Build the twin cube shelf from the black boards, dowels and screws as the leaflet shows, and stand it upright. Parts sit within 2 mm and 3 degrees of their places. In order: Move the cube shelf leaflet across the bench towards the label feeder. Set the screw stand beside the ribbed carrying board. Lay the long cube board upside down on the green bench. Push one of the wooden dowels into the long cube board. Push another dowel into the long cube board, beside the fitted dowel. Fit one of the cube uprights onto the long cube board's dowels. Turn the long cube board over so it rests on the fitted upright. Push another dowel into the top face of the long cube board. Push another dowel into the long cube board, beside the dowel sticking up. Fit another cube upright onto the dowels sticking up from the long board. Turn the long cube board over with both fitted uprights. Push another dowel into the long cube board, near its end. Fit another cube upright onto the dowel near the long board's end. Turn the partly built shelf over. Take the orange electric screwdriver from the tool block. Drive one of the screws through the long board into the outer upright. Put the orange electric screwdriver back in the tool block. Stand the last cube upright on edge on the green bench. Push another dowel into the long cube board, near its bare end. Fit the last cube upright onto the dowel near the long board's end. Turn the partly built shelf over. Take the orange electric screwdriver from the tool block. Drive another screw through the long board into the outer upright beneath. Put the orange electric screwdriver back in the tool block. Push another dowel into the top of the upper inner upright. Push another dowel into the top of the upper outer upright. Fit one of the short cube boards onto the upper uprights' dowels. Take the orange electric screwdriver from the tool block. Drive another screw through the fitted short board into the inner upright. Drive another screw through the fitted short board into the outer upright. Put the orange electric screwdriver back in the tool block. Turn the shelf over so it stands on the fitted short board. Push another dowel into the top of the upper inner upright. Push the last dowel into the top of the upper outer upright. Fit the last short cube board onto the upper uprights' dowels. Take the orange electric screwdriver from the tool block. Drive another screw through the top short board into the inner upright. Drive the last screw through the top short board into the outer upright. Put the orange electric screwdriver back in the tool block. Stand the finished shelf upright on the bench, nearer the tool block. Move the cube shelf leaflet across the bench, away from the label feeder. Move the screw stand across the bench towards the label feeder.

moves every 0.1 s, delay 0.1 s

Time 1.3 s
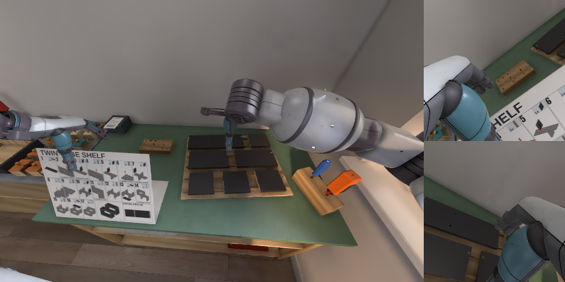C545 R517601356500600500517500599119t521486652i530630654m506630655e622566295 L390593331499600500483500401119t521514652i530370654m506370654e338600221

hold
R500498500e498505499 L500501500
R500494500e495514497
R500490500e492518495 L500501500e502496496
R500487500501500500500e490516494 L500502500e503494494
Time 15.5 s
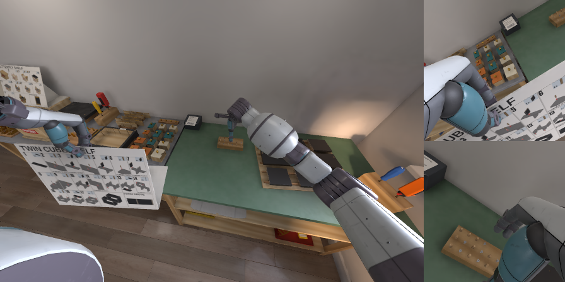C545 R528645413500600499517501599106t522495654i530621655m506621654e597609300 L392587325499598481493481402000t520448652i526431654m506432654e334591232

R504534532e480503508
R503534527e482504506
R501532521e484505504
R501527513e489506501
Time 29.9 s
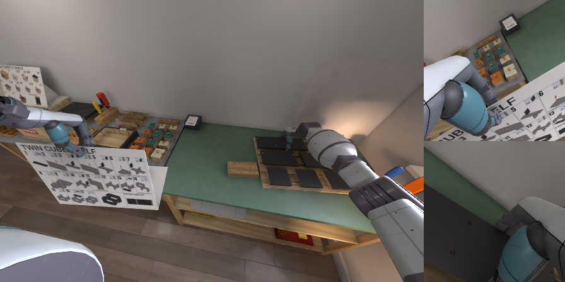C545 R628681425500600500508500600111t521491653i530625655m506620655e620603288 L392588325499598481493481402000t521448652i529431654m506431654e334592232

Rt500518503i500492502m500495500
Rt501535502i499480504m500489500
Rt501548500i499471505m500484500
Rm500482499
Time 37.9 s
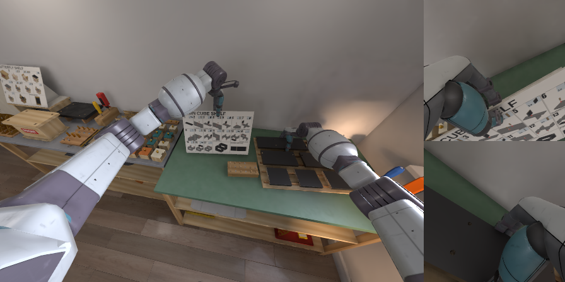C545 R628681425500600501508499600106t521494653i530622656m506619655e620603288 L506619425500598481498481402000t523449652i534433654m506431654e418588338

Rt504547499 L500508520
L501509520
L501509519
L501509518
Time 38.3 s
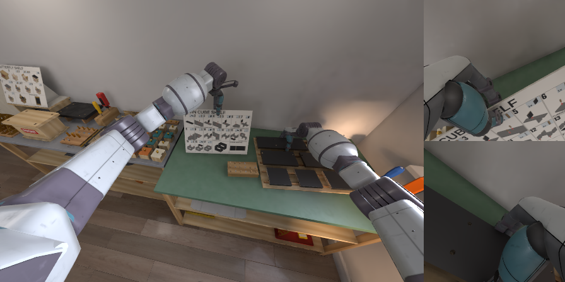C545 R628681425500600501508499600106t521494653i530622656m506619655e620603288 L506622433499598480499480402000t523449652i534433654m506431654e423586340

L501509516
L501508514i495523489
L501508512
L500506510
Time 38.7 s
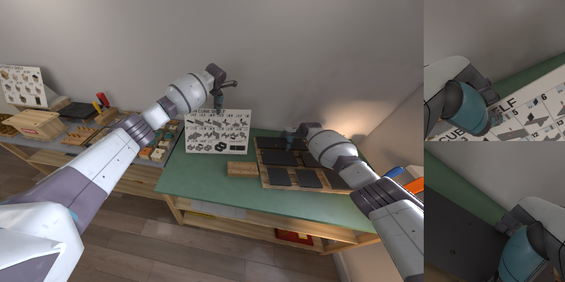C545 R628680425500600501508499600106t521494653i530622656m506619655e620603288 L506625440499598480499480402000t520448652i527431654m506431655e429585342

L500504507t505470486i502519492m501513493
L500502504i503517493
hold
L501501501i500520491m501514493
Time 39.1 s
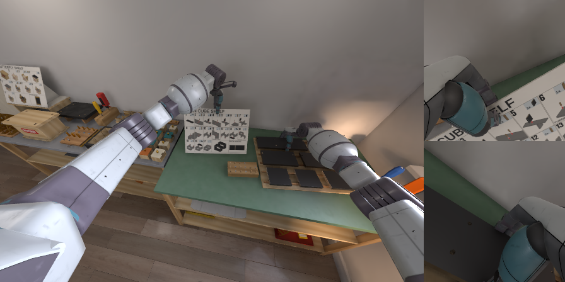C545 R628680425500600501508499600106t521494653i530622656m506619655e620603288 L506626442500598480499480402000t519448652i527431654m506430655e430585342

hold
Li502519492
hold
L500502500t505477490i502514495m501510495
R500499500 Lt501492497i499505498m500504498
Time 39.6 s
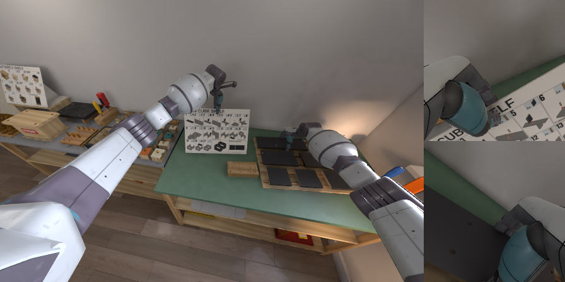C545 R628680425500600501508499600106t521494653i530622656m506619655e620603288 L506626442500598481499481402000t520448652i528431654m506430655e430585342

R500496500 Lt499500500i497500500m499500500
R500490501500500500500 L500501500t499501500i498500500m500499500
R500482501e508491498 L500500500t500501500i499499500
R500472501e512487497 L499497500m501499499
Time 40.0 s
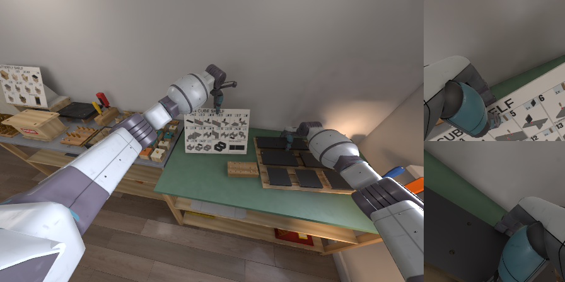C545 R627678425499600501508499600106t522494653i530622656m505618655e621602287 L506626442500598481499481402001t518450652i525429655m505429655e430585341

R501463500 L499493501t500502499i499497499m500497499
R500457500 L500488503t501508500i501493499m500493499
R500452500 L501483504t502514501i502488500m500490500
R500447500 L500475505t502515501i504485500m500490500
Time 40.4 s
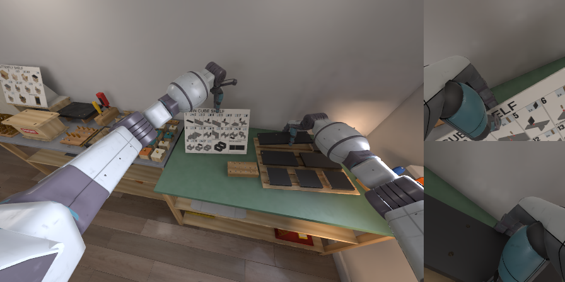C545 R628663425500600501508499600106t522494653i530621656m505618655e626597285 L506622443500598481499481402010t519455652i526424654m506424654e430583342

R500448499 L499472504t502514501i503488500m500490500
R500448500 L500472503t501512500i502490500m500490500e502482506
R499447501e511478501 L500474502t501511501i501492501m500491501
R499447500e510478501 L499479502i501496500m500494500
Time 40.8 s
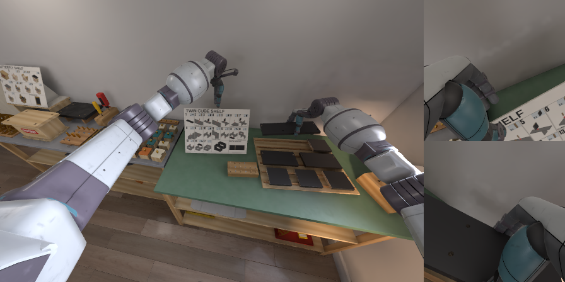C545 R628642425500600501508499600106t522494653i530621656m505618655e631590284 L507611445500598481499481402041t521471653i529409654m506411654e432577344

R500448500e508479502 L499487500i501499500m500497500
R500453500e505482503 L500493499
R501460500e504484503
R500472500t501548499i499478503m501485499e502489502 L500500500
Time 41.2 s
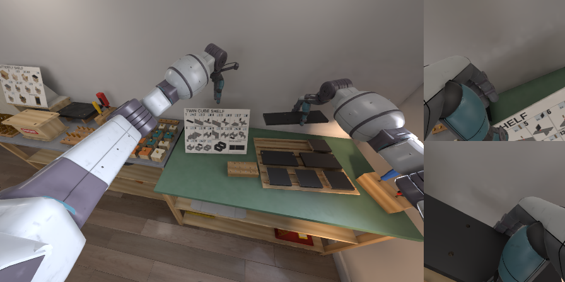C545 R628622425500600501508499600106t522494653i530621656m505618655e635582285 L506606445500598481499481402050t521477654i530407654m506407654e432574345

R500481500e501492502
R499490500
hold
hold
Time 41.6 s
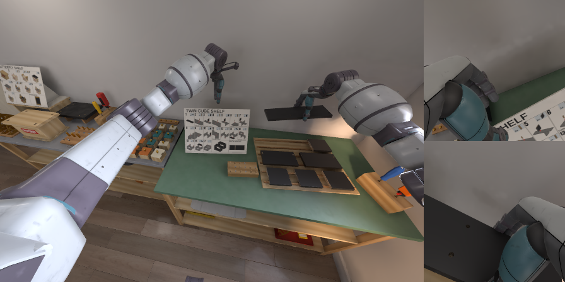C545 R627616425500600500508500600106t520494653i530621656m505619655e635579286 L506606445500598481499481402050t521477654i530407654m506407654e432573345

hold
hold
B498502500
R500499500 B495507500
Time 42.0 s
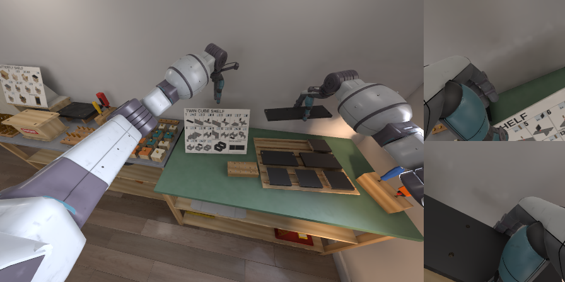C545 R627616425500600500508500600106t520494653i530621656m505619655e635579286 L506606445500598481499481402050t521477654i530407654m506407654e432573345

Rt504548499i498478503 B492513500
B489519500
R497496499501500500500 B485524500
B482529499
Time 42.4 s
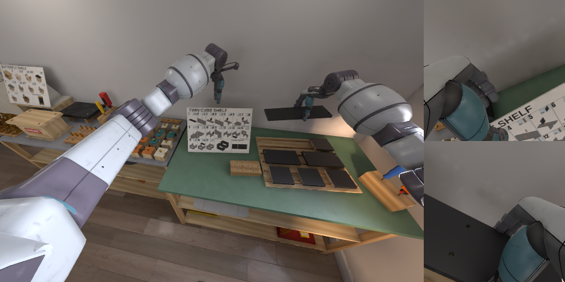C545 R627616425500600500508500600106t521494653i530621656m505619655e636578287 L506606445499598481499481402050t521477654i530407654m506407654e433573346

B480532499
B479535499
R499498499 B478537500
B477538500
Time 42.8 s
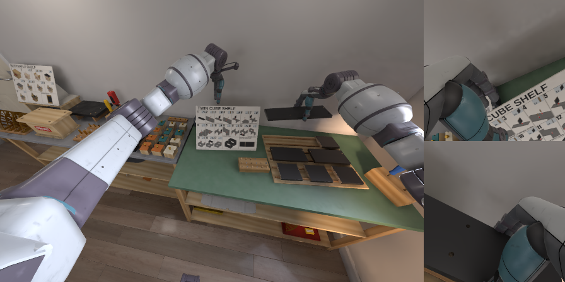C545 R628616425500600501508499600106t521494653i530621656m505619655e637579287 L506606445500598481499481402050t521477654i530407654m506407654e434573346

B476538499
B476538499
B477537499
B479535500
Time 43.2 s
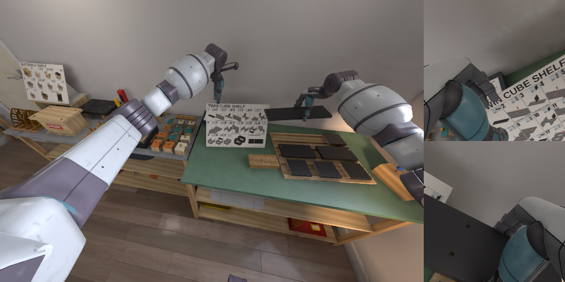C545 R628616425500600501508499600106t521494653i530621656m505619655e638579287 L506606445500598481499481402050t521477654i530407654m506407654e434574346

B480532500
B483528500
B485523499
B489518499
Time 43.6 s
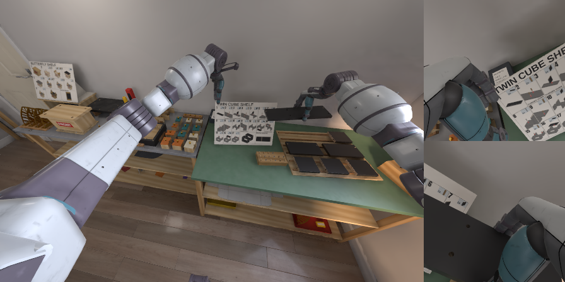C545 R628616425500600501508499600106t521494653i530621656m505619655e636579286 L507606445500598481499481402050t521477654i530407654m506407654e433574345

B492513500
B495508500
hold
hold
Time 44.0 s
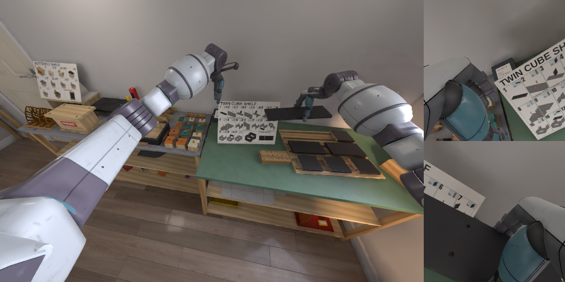C545 R628616425500600501508499600106t521494653i530621656m505619655e636579286 L507606445500598481499481402050t521477654i530407654m506407654e432574345

hold
hold
hold
hold
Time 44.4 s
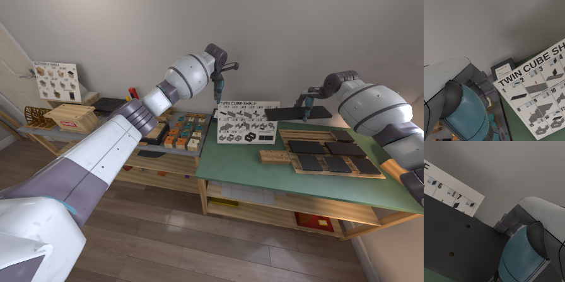C545 R628616425500600501508499600106t521494653i530621656m505619655e635579286 L506606445500598481499481402050t521477654i530407654m506407654e432574345

hold
hold
hold
hold
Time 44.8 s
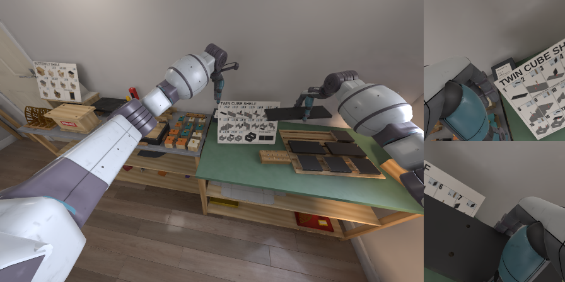C545 R628616425500600501508499600106t521494653i530621656m505619655e636579286 L506606445500598481499481402050t521477654i530407654m506407654e432574345

R497499497500500502500 L500500495500500498500
R492499493501500505500 L501500488501500495500t500504499i500496500m500496500
R486501488502501509500 L502501478501500491500t500507499i500493500m500493500
R481503483502501513500 L503501469501501488500t500510500i500490500m500490500
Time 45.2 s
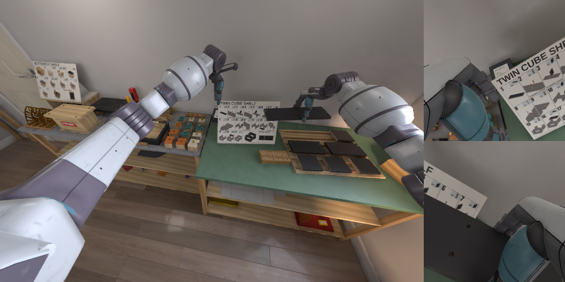C545 R625616423496600502508499600106t521494653i530621656m505619655e636580284 L507607442504598482498482402054t521479653i530405654m506405654e429576344

R476504478502501516500 L504501461501501485500t500511500i500489500m500489500
R473505476503501518500 L505502456501501482500t500512500i500489500m500489500
R471505475503502520500 L506502453501501481500t500512500i500489500m500489500e462535475
R472506474503502520500 L506501452501501481500t500512500i500489500m500489500
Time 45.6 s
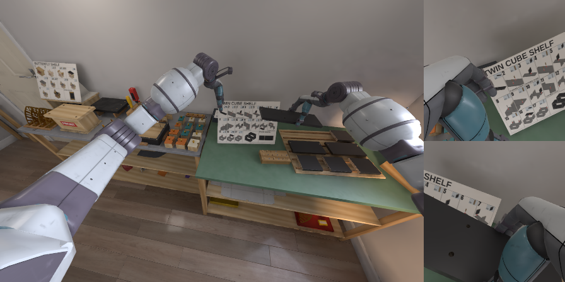C545 R614619415474596506510497599106t521494653i530621656m505619655e640586275 L510607426525596484493486401080t521492653i530391654m506391654e415588337

R471506474503501520500 L506500451500501481500t500512500i500489500m500489500
R471508475502501520500 L506501450500501481500t500511500i500489500m500489500
R470508475502501521500e506519470 L506501451500501481500t500511499m500489500
R470507475503502521500 L505501452500501480500i500494500m500491500
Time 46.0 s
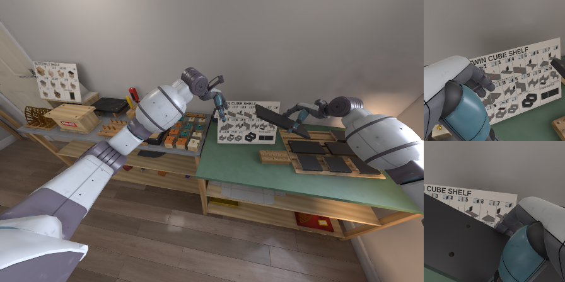C545 R601621405450586510513496599106t521494653i530621656m505619655e644595263 L513607406548587486489491401110t521507653i530377654m506378655e401603325

R470508475503502520500 L504502455499502480500i500495500m500495500
R471508474503501520500 L502503459498502480500e476528462
R470508475503501520500 L500504466498502480500
R470509475502501520500 L499506471498502480500
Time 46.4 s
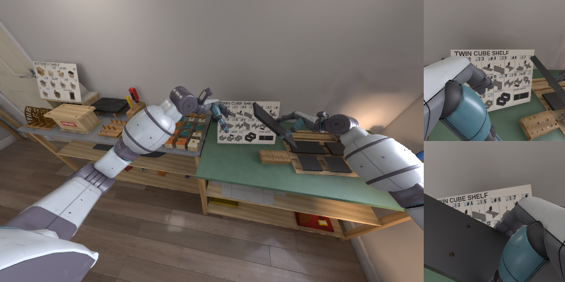C545 R588624395429568515517495598106t521494653i530621656m505619655e645603250 L516607389569571485485494401119t521513652i530372654m506371655e391615310

R469510475502501520500 L498508476498502480500
R469509475503501520500 L497508480497502480500
R468509475503501520500 L496510483497502480500
R468509475503501520500 L496511484497502480500
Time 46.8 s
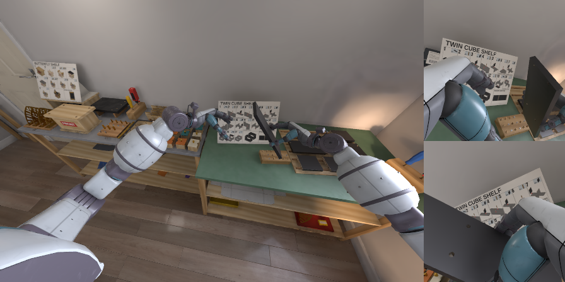C545 R575627385413546519520496598106t520494653i530621656m505619655e642613238 L515609379585550481481496402119t521513652i530372654m506371655e384625295

R468509475503501520500 L497512485498502480500
R467510475503501520500 L498511487498502480500
R467509476503501520500 L502511489498501483500
R467509476503501520500 L508510490498501486500
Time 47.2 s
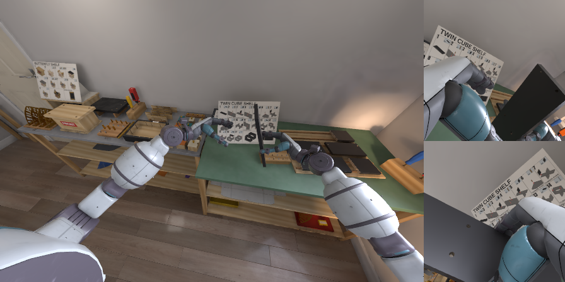C545 R560630374404517523523498597106t520494653i529621656m505619655e629632224 L515613372595523477477499403119t521513652i530372654m506371655e383635278

R468509476503501519500 L517508490498501491500
R470509477503501518500 L522507491499501495500
R475507481502501515500 L522504493500500498500
R481505486501501512500 L518503495
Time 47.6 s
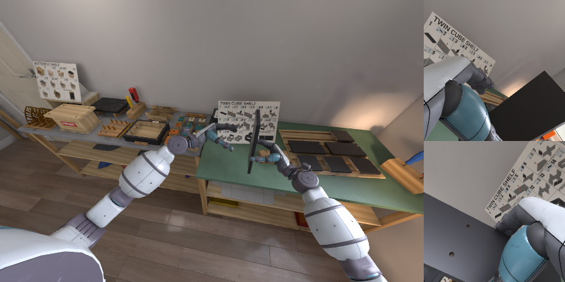C545 R549632365403494525525500597106t520494653i529621656m505619655e614644215 L522615369596514476476500403119t521513652i530372654m506371655e387639275

R489502492501500507500 L512501497
R494502496 L506501499
R498500499500500501500
R499500500500500501500t505548499i499479503
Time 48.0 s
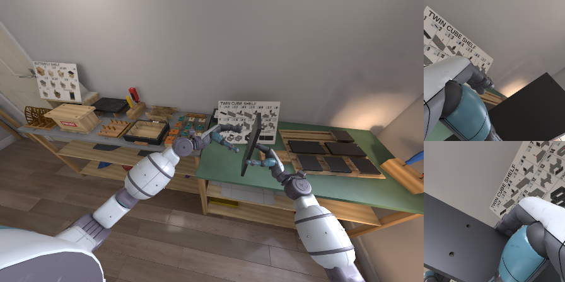C545 R545633362404486525525501597106t520494653i529621656m505619655e603651211 L526616368596514476476500403119t521513652i530372654m506371655e391641276

hold
R500499500
hold
L502501499499500499500
L504503498
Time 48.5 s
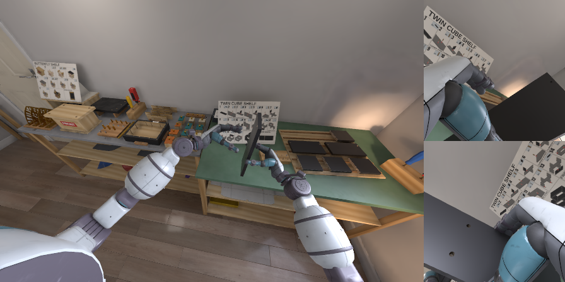C545 R545633362404485525525501597106t520494653i529621656m505619655e602651210 L526616368596514476476500403119t521513652i530372654m506371655e391641276

L508506497499500498500
L511507497499499497500
L515507496498499497500
L517506496
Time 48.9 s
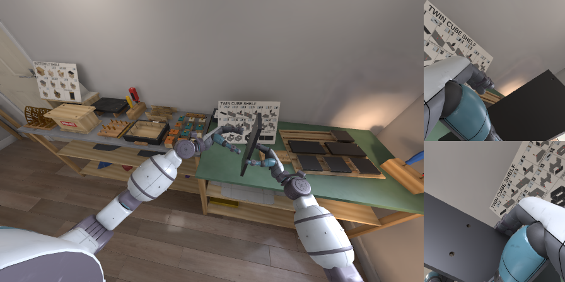C545 R545633362404485525525501597106t520494653i529621656m505619655e602651210 L529618367597511476476499403119t521513652i530372654m506371655e394643274

L517505496
L515503496
L514501496
L513501497
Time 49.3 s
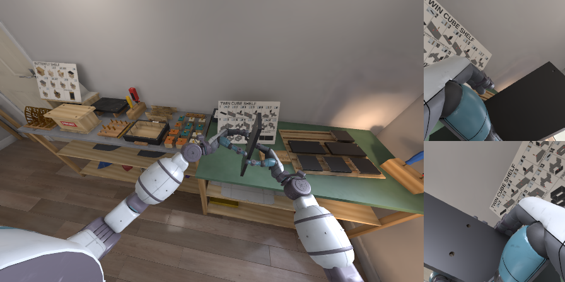C545 R545633362404485525525501597106t520494653i529621656m505619655e602651210 L536620365597509477477498403119t521513652i530372654m506371655e399646274

L511501497
L507501498
L504500499
hold
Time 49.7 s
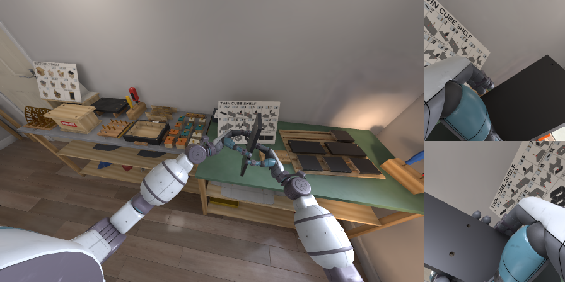C545 R545633362404485525525501597106t520494653i529621656m505619655e602651210 L540620364597509477477498403119t521513652i530372654m506371655e403648274

L500500499500500499500
L500500499
hold
hold
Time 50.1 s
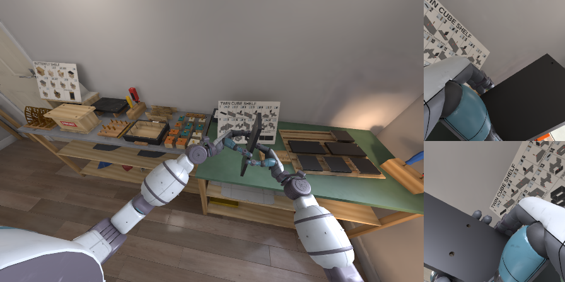C545 R545633362404485525525501597106t521494653i529621656m505619655e602651210 L541620364597509477477498403119t521513652i530372654m506371655e404648274

Lt500495501i500502500m500501500
Lt500492501i500505501m500504500
Rt506549499 Li500504500
Lt500499500i500496499m500505500
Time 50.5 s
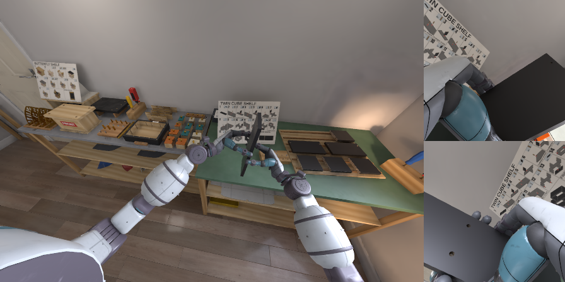C545 R545633362404485525525501597106t521494653i529621656m505619655e602651210 L541620364597509477477498403113t521509653i530378656m506373655e404648274

Lm500505500
Li500495499m500505500
Li500497499m500505500
Lm500505500
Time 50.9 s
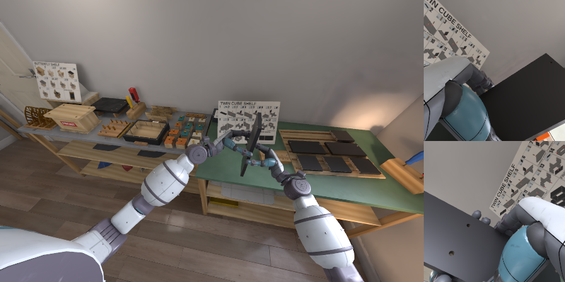C545 R545633362404485525525501597106t522494653i529621656m505618655e602651210 L541620364597509477477498403112t522510653i530374655m506381655e404648273

Lm500505500
Lt500482503i500507502
Lt500464503i499518504m500509500
Rt503549499i499480503 Lt501451501i499527504m500515500
Lm500516499
Lm501517499
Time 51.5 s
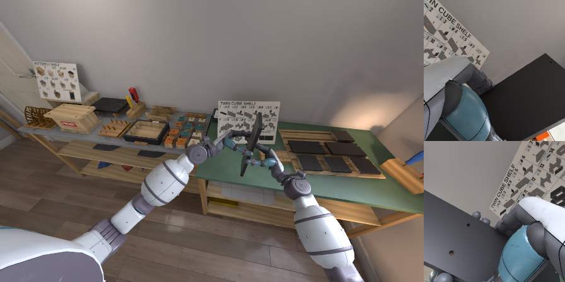C545 R545633363404485525525501597106t522494653i529621656m505619655e602651211 L541620364597509477477498403105t522505654i530379656m506381655e404648273

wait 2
R500500500t501525502i500490502m501492500
Rt501500500i500501500m500499500
Rt500499500m500501500
R501500499i500501500
R505500498t500500501i500501500m500501500e504498498
R510501497
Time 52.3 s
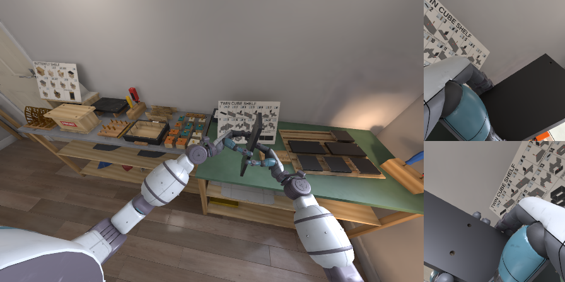C545 R545633363404485525525501597110t521492653i529623656m505621655e602651210 L541620364597509477477498403105t521505654i530379656m506380655e404648273

R519503495t501496499m500505500
R527505493t500494499i501503499m501510500
R536506491i501505499 L500499500
R541506489m501505499
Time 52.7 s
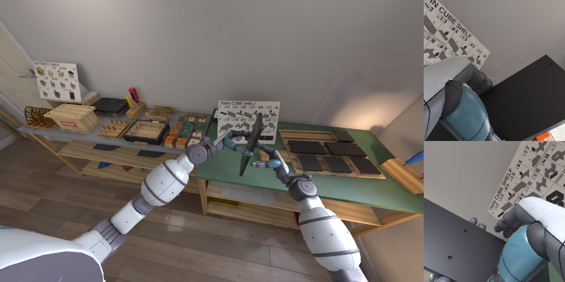C545 R552634361404485525525501597116t522489652i529624655m505626655e604650208 L541620364597509477477498403105t520505654i530379656m506380654e404648273

R546507488i500503499e510494489
R548507488i500502499e512493490
R545507489t500501500
R538506490 Lt504455500m500517500
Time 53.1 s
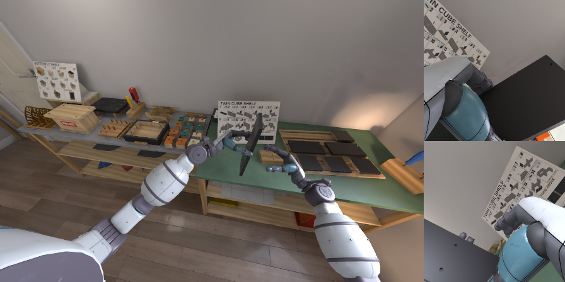C545 R570637356404486525525501597119t521486652i530626655m506631654e608648203 L541620364597509477477498403105t520505654i530379656m506380654e404648274

R527503493
R517502496
R508501498
hold
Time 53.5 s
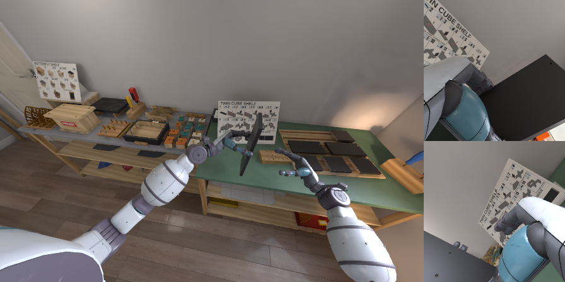C545 R582638353404485525525501597119t521487652i530625655m506631654e610647202 L541620364597509477477498403105t520505654i529379656m505380655e403648274

hold
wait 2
L499500500500500502500
L497502500500500505500
L495504499501501509500
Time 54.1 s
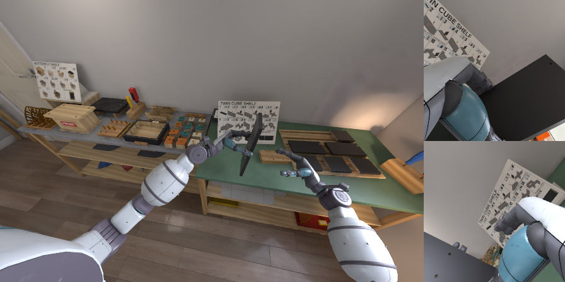C545 R583639353404485525525501597119t521487652i530625655m506631654e610646201 L541620364597510477477498403105t520505654i529379656m505380655e403648274

L493507498502502513500t505455500
L491509498502502516500
L490511498502503518500
L490512498503503519500
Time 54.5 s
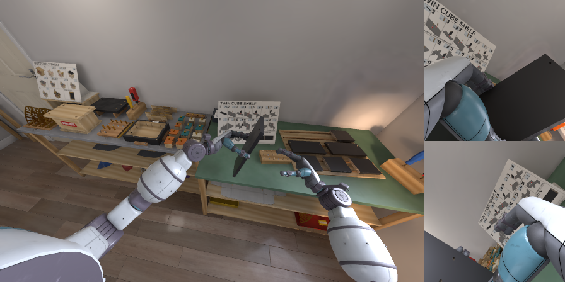C545 R583638353404485525525501597119t521487652i530625655m506631654e610646202 L538624363593526475476496403105t521505654i529379656m505380655e400645277

L491511499503503519500
L493512498503503519500
L493513498503503519500
L495514497504503519500
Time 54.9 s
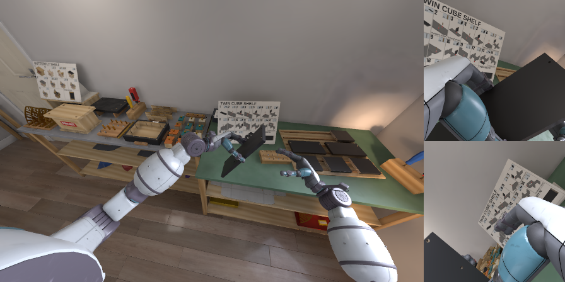C545 R583639353404485525525501597119t521487652i530625655m506631654e610646202 L534630362582550474474493404105t522505654i529379656m505380655e396640284

R500500500 L496515497504503520500
L498515497504503520500
L500517497504502519500
L504519496504502519500
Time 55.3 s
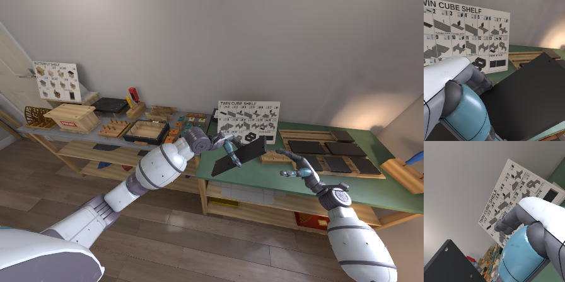C545 R583639353404485525525501597119t521487652i530625655m506631654e610646202 L531638361565572474472490404105t522505654i529379656m505380655e396635292

L508521495505502520500
L514523494506502520500t502456500
L519526494507502519500
L525528495508501518500
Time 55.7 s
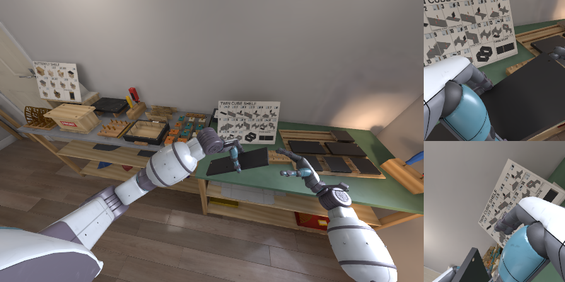C545 R583639353404485525525501597119t521487652i530625655m506631654e610646202 L533648360543588478473489404105t523505654i529379656m505380655e403633299

L528529497508500518500
L530528498509500517500e542500515
L530526501509500516500
L525526503509500514500t501456500
